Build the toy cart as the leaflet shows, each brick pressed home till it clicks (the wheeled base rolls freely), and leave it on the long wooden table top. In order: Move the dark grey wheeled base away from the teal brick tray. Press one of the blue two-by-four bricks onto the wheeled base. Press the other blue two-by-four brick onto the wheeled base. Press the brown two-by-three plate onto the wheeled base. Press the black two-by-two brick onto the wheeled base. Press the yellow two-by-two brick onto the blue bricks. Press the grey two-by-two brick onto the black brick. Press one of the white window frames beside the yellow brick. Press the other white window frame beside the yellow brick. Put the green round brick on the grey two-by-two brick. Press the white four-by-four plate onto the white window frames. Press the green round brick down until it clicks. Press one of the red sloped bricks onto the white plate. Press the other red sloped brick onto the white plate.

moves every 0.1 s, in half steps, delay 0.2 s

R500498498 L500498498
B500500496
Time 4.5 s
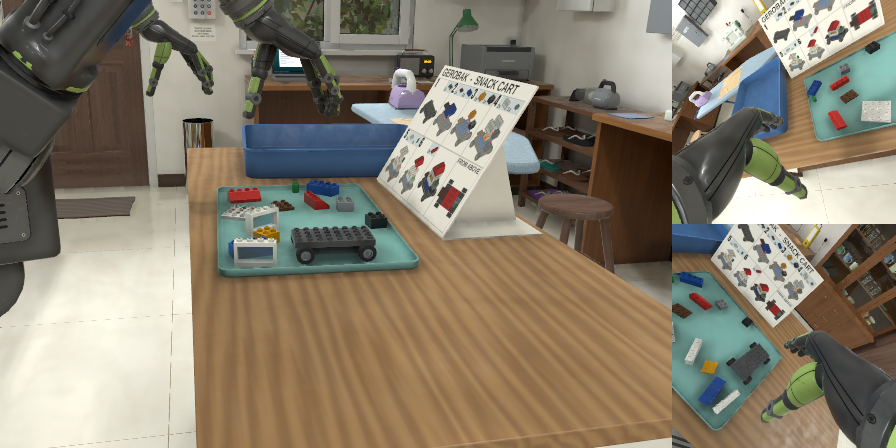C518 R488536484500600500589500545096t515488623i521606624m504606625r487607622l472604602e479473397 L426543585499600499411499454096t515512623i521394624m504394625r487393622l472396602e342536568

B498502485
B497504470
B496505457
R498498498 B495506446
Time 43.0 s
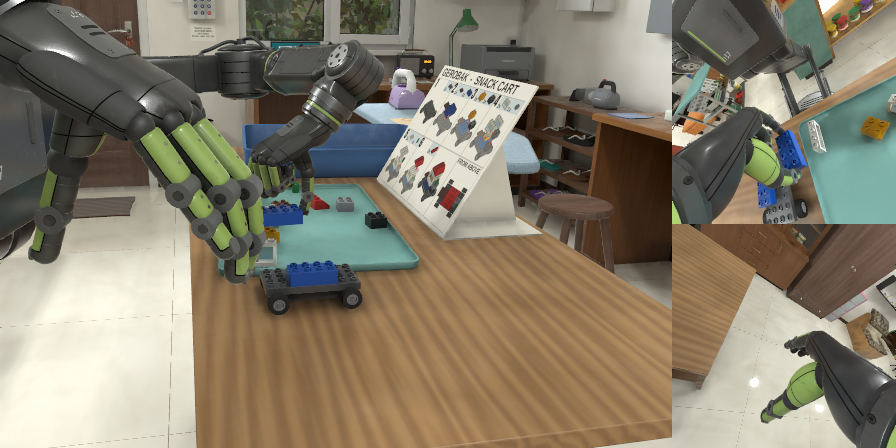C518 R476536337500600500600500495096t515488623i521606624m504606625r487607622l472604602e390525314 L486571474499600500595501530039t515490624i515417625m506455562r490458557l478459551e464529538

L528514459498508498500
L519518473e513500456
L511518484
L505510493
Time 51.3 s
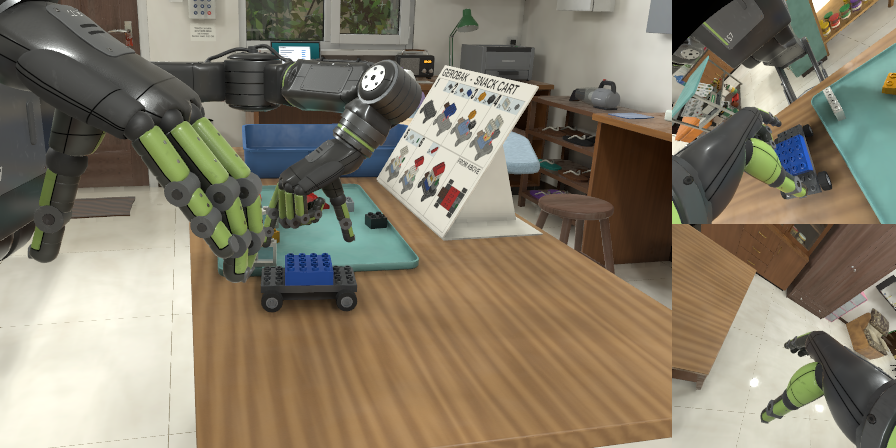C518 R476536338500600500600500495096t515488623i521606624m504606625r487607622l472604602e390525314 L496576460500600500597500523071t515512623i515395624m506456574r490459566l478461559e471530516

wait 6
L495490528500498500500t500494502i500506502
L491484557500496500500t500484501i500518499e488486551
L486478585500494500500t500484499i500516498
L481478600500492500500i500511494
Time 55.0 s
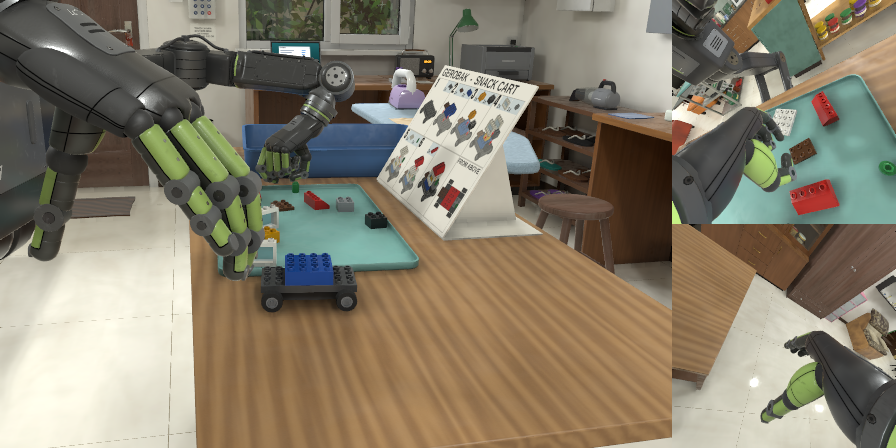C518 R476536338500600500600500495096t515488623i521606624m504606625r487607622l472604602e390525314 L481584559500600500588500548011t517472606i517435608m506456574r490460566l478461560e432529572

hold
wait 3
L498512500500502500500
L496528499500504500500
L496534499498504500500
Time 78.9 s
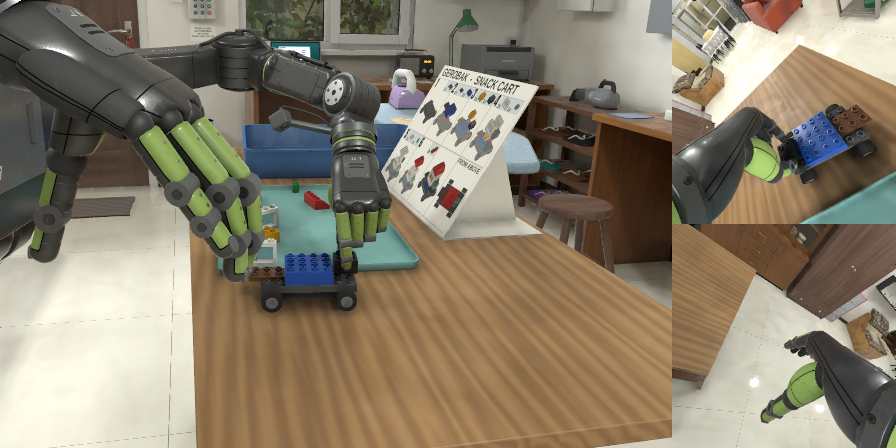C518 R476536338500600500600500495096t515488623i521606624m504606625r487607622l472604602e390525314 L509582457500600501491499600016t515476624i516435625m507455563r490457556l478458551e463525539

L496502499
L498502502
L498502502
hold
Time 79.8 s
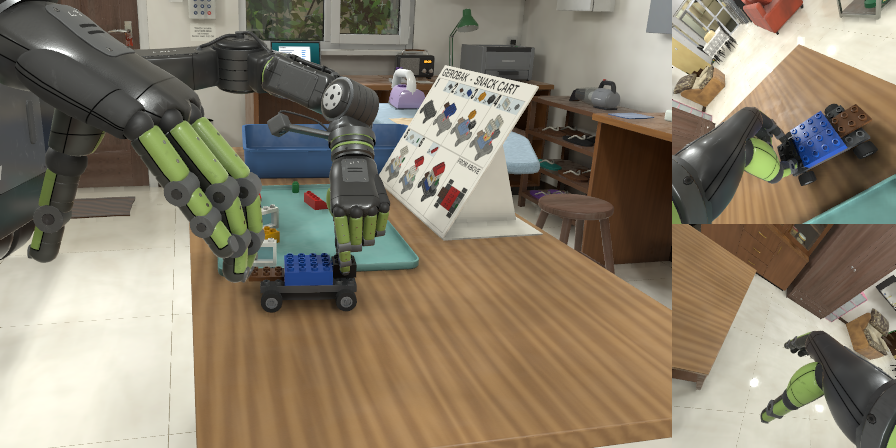C518 R476536338500600500600500495096t515488623i521606624m504606625r487607622l472604602e390525314 L508583457500600500491500600016t515476624i516435625m507455563r490457556l478458551e463526540

L498494502
Le500490498
hold
L497498504
L497500504
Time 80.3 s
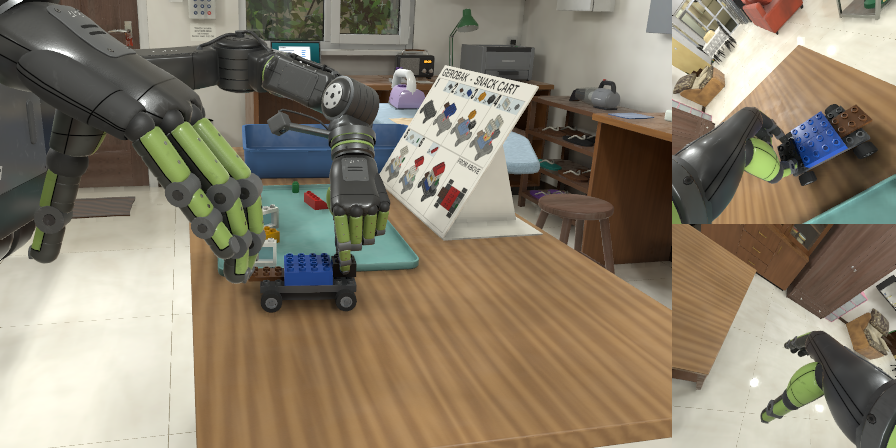C518 R476536338500600500600500495096t515488623i521606624m504606625r487607622l472604602e390525314 L508583457500600500491500600016t515476624i516435625m507455563r490457556l478458551e463525540

L498502502
L498504502
hold
hold
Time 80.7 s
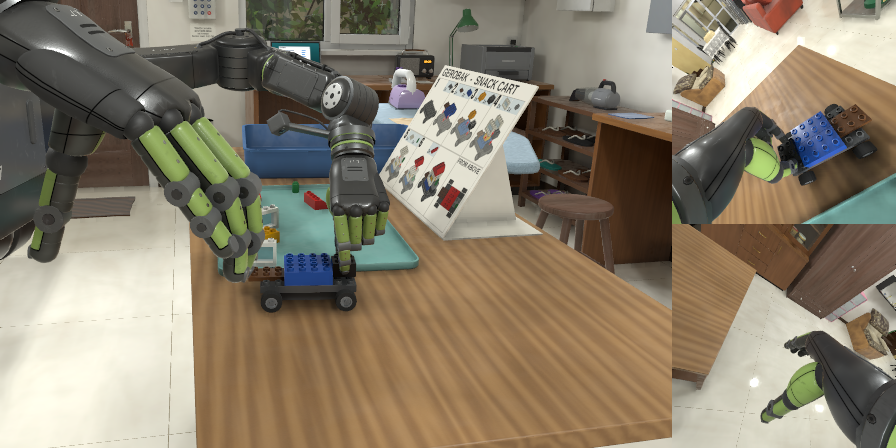C518 R476536338500600500600500495096t515488623i521606624m504606625r487607622l472604602e390525314 L508583457500600500491500600016t515476624i516435625m507455563r490457556l478458551e463524540

L500500502
hold
hold
hold
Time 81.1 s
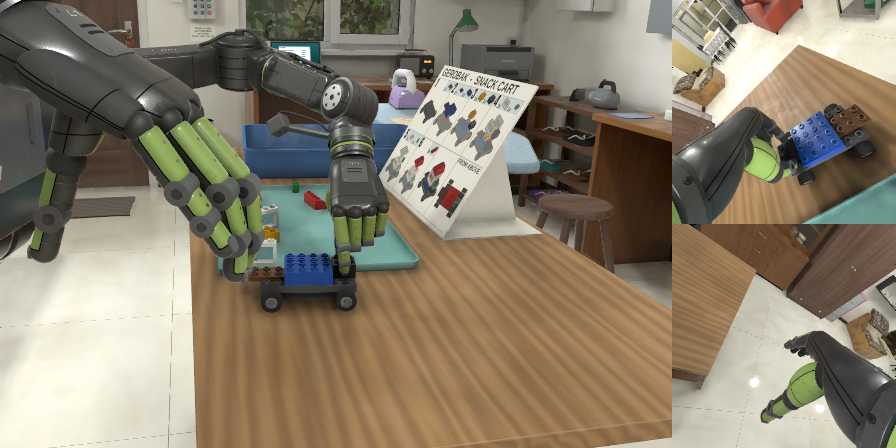C518 R476536338500600500600500495096t515488623i521606624m504606625r487607622l472604602e390525314 L508583457500600500491500600016t515476624i516435625m507455563r490457556l478458551e463525540

L498504502t503472491i504526490m500500501r500500501
L500508502t505461483i507536482
L500510502t505460483i507536482
L498514502t505460482i507538481r500500499
L498516502i508538481
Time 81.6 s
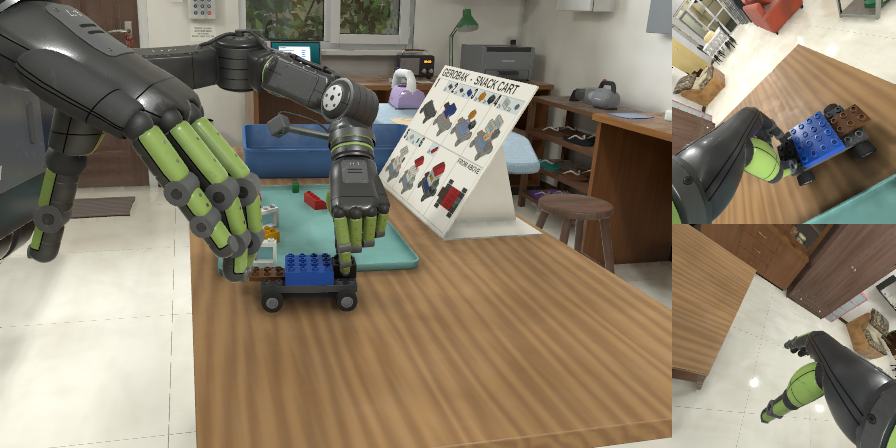C518 R476536338500600500600500495096t515488623i521606624m504606625r487607622l472604602e390525314 L508584457500600500491500600015t515475624i515435625m507455563r490457556l478458551e463525540

L498518502m500500499
hold
hold
hold
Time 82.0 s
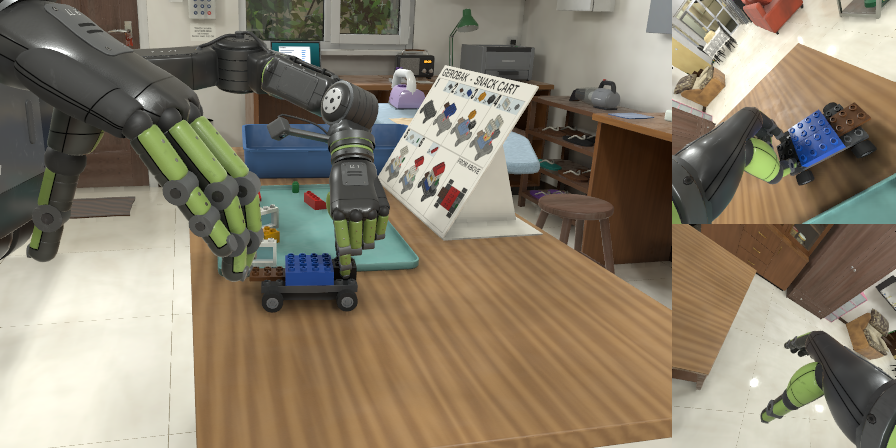C518 R475536338500600500600500495096t515488623i521606624m504606625r487607622l472604602e390525314 L508585457500600500491500600015t515475624i515435625m507455563r490457556l478458551e463526539

hold
L498508502t502479494i503521493
L498504502t500499500i500501500
L500502502t500502500i500498500
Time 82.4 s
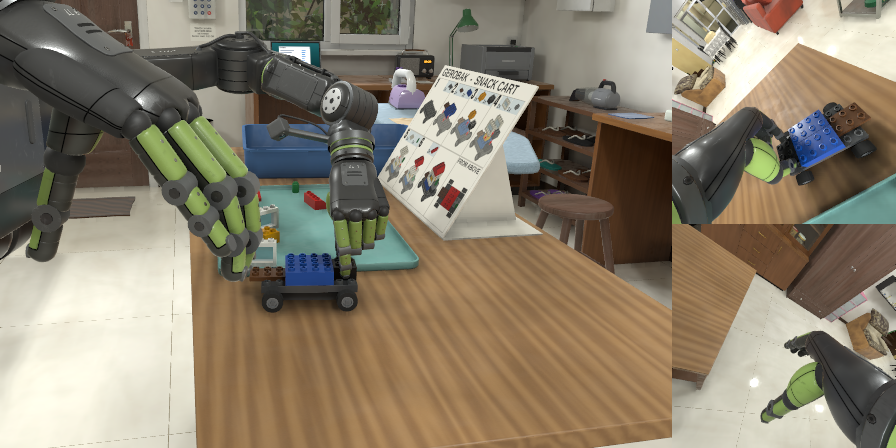C518 R475536338500600500600500495096t515488623i521606624m504606625r487607622l472604602e390525314 L508585457500600500491500600015t515475624i515435625m507455562r490457556l478458551e463526540

L500500502t500503500i500496500
Lt500508500i500490500m500501503r500501502l500501501
L498494502t500517500i500480500m500501507r500503503l501502505
L498476502t500513500i500485500m500502507r500501505l500501503
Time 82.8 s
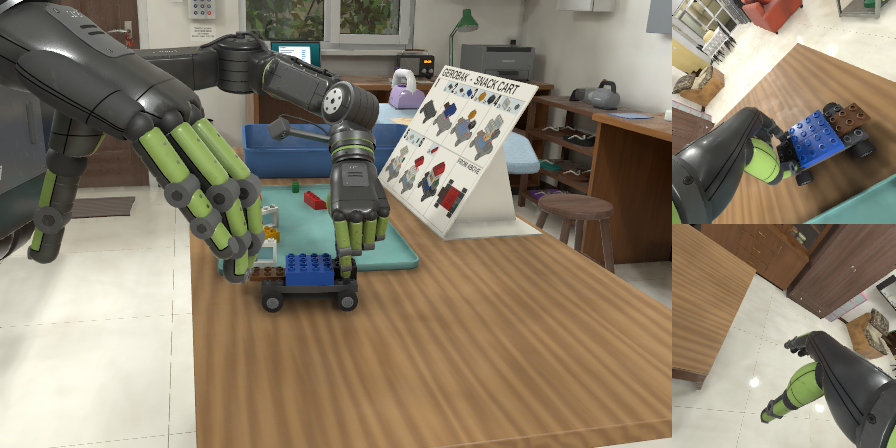C518 R476536338500600500600500495096t515488623i521606624m504606625r487607622l472604602e390525314 L508585457500600500491500600020t515478624i515432625m507455562r490457556l478458551e463526539

L497456506498504498500t500507500m499501507r500501503l501501506
L485444524500518498500m499500505r500500502
L471442545500532500500t500499500r500500502l501501504e483480525
L456454573500540500500m500499502r500500502
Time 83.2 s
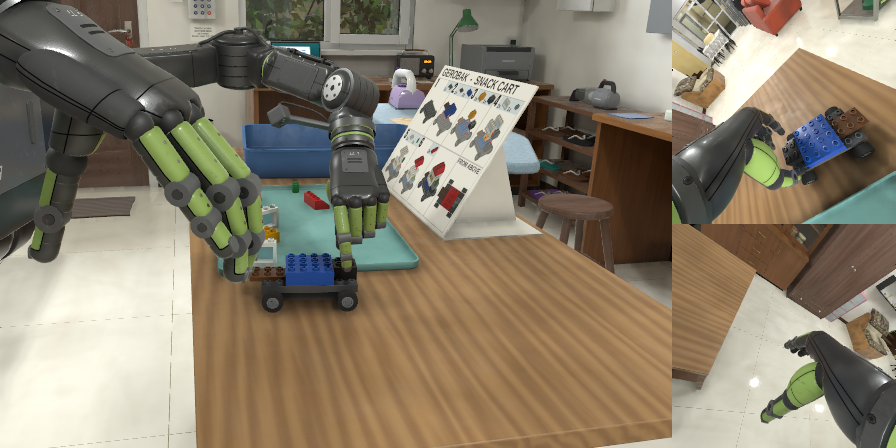C518 R476536338500600500600500495096t515488623i521606624m504606625r487607622l472604602e390525314 L508579457500600500494500600041t515492624i515415625m506457571r490459561l478460556e463524540

L441472597500546500500r500500502
L435490606500548502500r500500502
L435502606500548502500r500500502e457512553
L440510601502546500500r500500502e456510549
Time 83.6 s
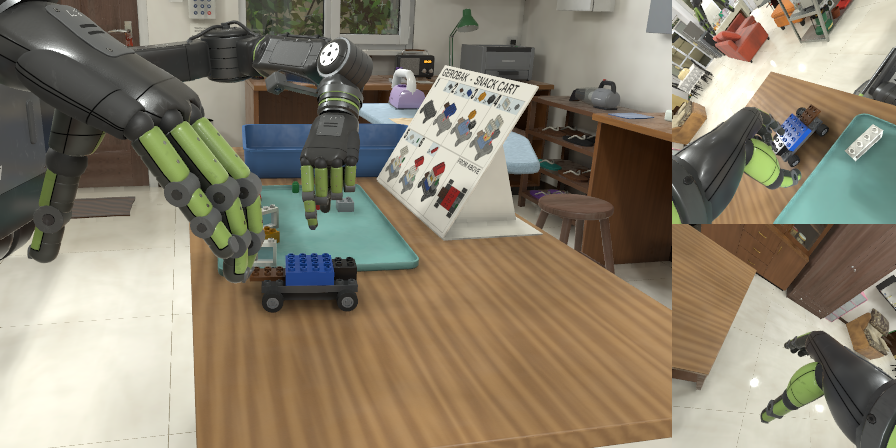C518 R476536338500600500600500495096t515488623i521606624m504606625r487607622l472604602e390525314 L498571475501600500525500597040t515491624i515415625m506456574r490459563l479461559e457522550

L441512595502544500500e457508543
L447516584500540502500r500501501
L456518573500534502500
L462520560502526502500
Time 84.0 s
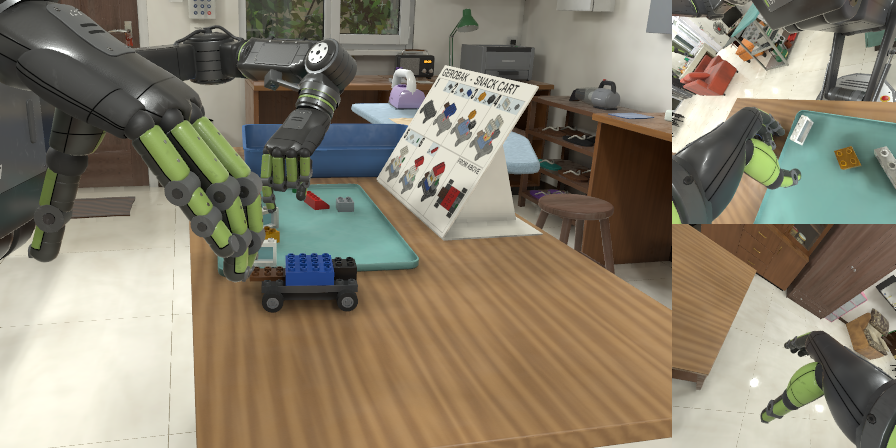C518 R476536338500600500600500495096t515488623i521606624m504606625r487607622l472604602e390525314 L484573498501600499559500581040t515491624i515415625m506456574r490460565l479461559e444526563

L471520547502518500500
L479518535
L485516524
L491510513
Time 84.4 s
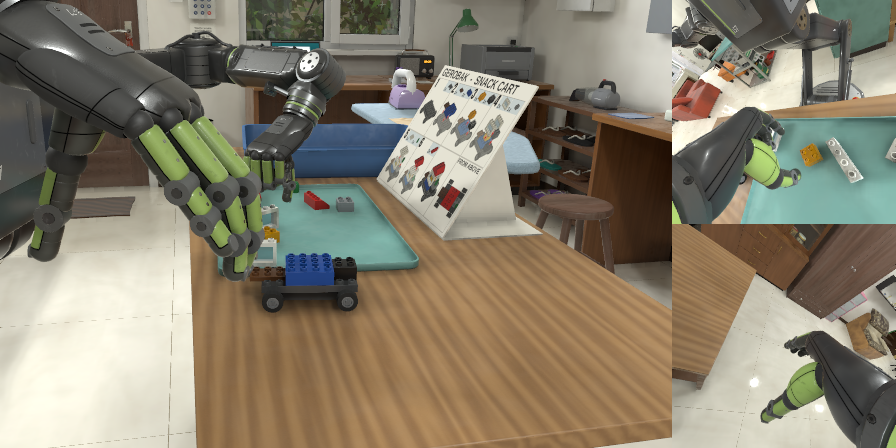C518 R476536338500600500600500495096t515488623i521606624m504606625r487607622l472604602e390525314 L478577508501600499569500572040t515491624i515415625m506456574r490460566l479461559e439528567

hold
hold
hold
hold
hold
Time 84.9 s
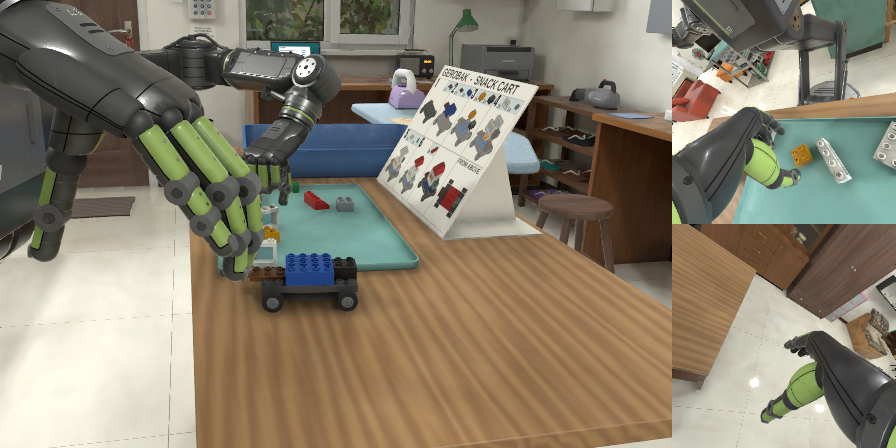C518 R476536338500600500600500495096t515488623i521606624m504606625r487607622l472604602e390525314 L476579510500600500569500572040t515491624i515415625m506456574r490460566l479461559e437529569

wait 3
L500518502t500495500i500505500
L500536502
L500542500i500505500
L500540500t500496500i500505500e504504499
L500532502i500505500e505502497
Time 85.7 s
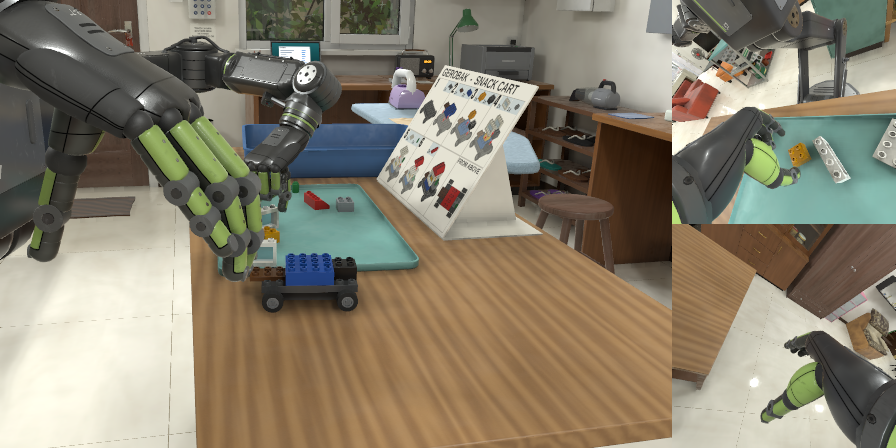C518 R476536338500600500600500495096t515488623i521606624m504606625r487607622l472604602e390525314 L476583510500600500570500572035t515488624i515419625m506456574r490460566l479461559e437530569

L500520502500500500500t500497500i500505500
L498512502t500496500i500505500
Lt500496500i500505500
L500500500t500496500i500505500
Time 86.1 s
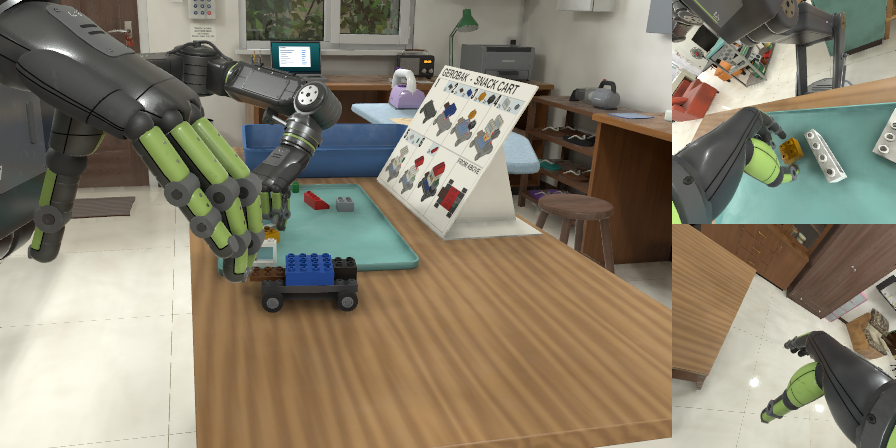C518 R476536338500600500600500495096t515488623i521606624m504606625r487607622l472604602e390525314 L477590510500600500570500572029t515484624i515424625m506456574r490460566l479461559e438531568

Lt500496500i500505500
Lt500496500i500506500
Lt500496500i500506500
Lt500496500i500506500
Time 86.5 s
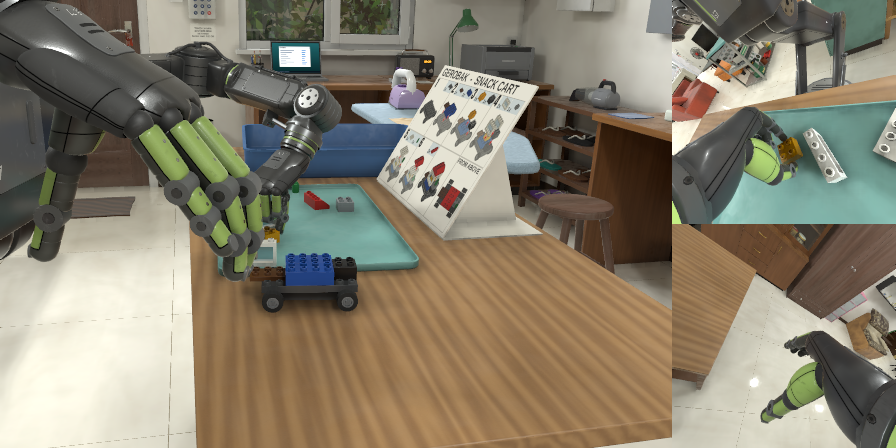C518 R476536338500600500600500495096t515488623i521606624m504606625r487607622l472604602e390525314 L477591510500600500570500572021t515480624i515430626m506456574r490460566l479461559e438532568

Lt500498500i500503499
L498496502t501492498i501509497m500500499r500499499l500500499
L498480502t501485496i502515495m500500497r500500497l500500497
L500460500t502482496i503516495
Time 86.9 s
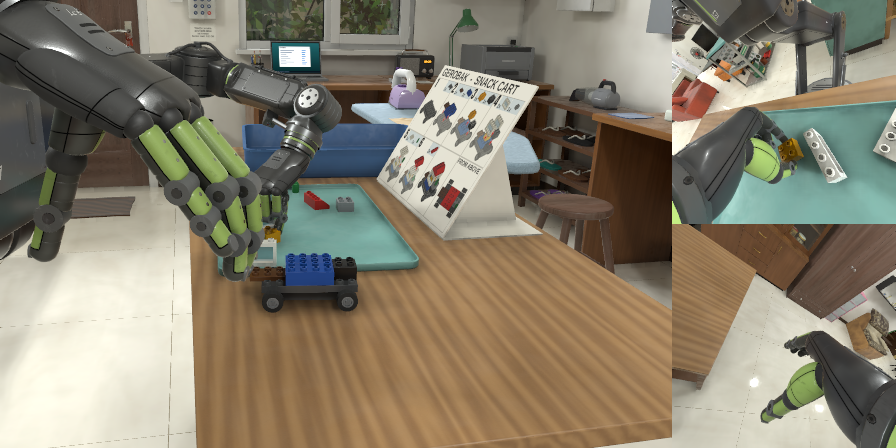C518 R476536338500600500600500495096t515488623i521606624m504606625r487607622l472604602e390525314 L477591510500600500570500572017t515478625i515434626m506456574r490460566l479461559e438532568

L501434496500494500500i503516495m500500497r500500497
L505414485500484500500m500500497r500500497l501499498
L518430448500468500500i502517495m500500497l501499498
L531454410500454500500m500500497r500500497l501499498e531478477
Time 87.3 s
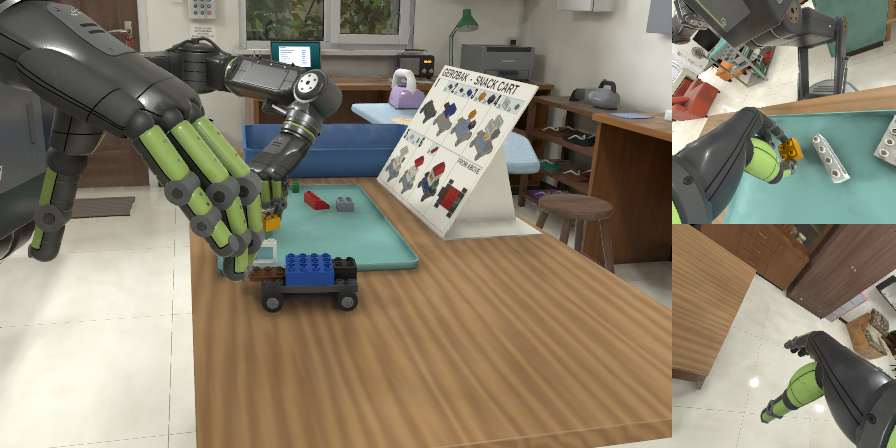C518 R476536338500600500600500495096t515488623i521606624m504606625r487607622l472604602e390525314 L477582509500600500568500573015t515476624i516435625m506456571r491460563l479461556e437529569

L539470391500450502500m500500497r500500497l500500498e546478464
L542478388500448502500e549480458
L541488392498450500500m500500497r499499498l500500498e545482458
L538496397498452498500
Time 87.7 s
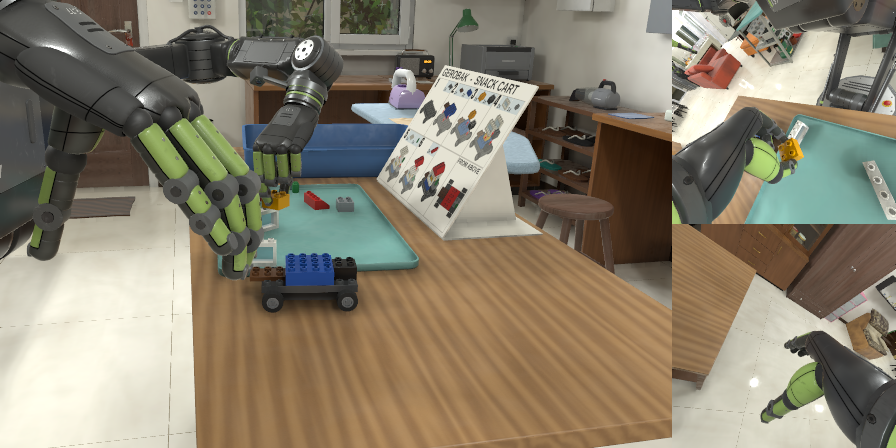C518 R476536338500600500600500495096t515488623i521606624m504606625r487607622l472604602e390525314 L483571492500600500543500590016t515476624i516435625m506456567r491460559l479460554e443524564

L534504407498456498500
L530512418498462498500m500499498r500499499l500499499
L523518433498470500500
L518522448498480500500
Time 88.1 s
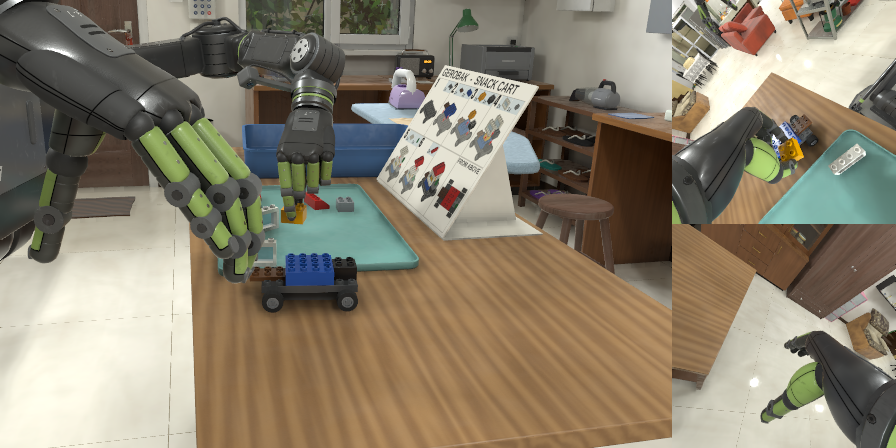C518 R476536338500600500600500495096t515488623i521606624m504606625r487607622l472604602e390525314 L491570470499600501508499600016t515476624i516435625m506456564r490459557l479460552e453521554

L513522466498490498500r500499499e517498477
L508520479
L504510491
hold
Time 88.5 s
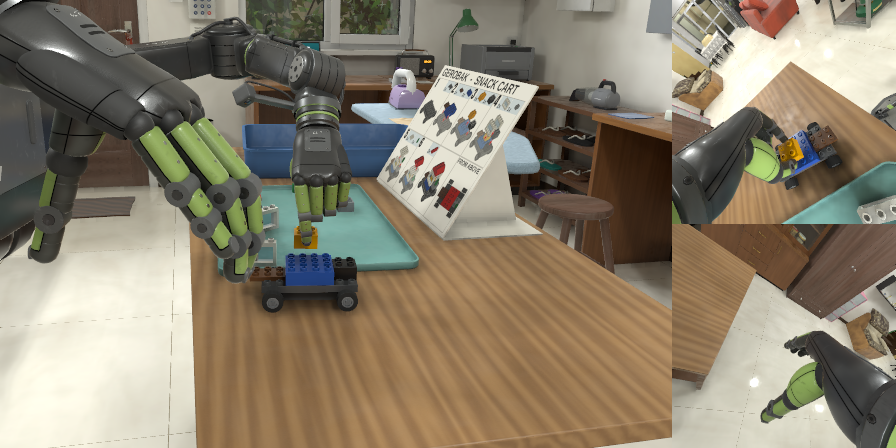C518 R476536338500600500600500495096t515488623i521606624m504606625r487607622l472604602e390525314 L496575457500600500492500600016t515476624i516435625m506455563r490458556l478459551e459520545

hold
hold
L498500502
hold
hold
